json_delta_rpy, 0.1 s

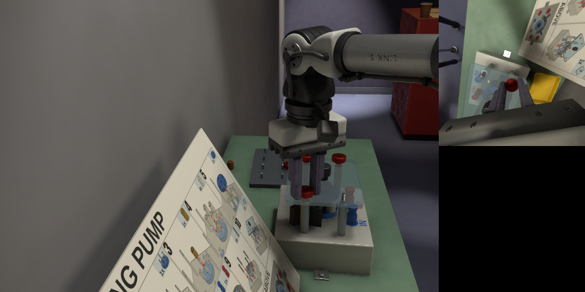R 638 82 993, 0 0 -100, 86 52 0, 24. Base. Camera 645 715 1348, 19 -90 -40, -98 -18 -5

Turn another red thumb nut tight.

{"arm": {"rotation": {"roll": 0.0, "pitch": 0.0, "yaw": -12.0}, "grip": 0.00}}
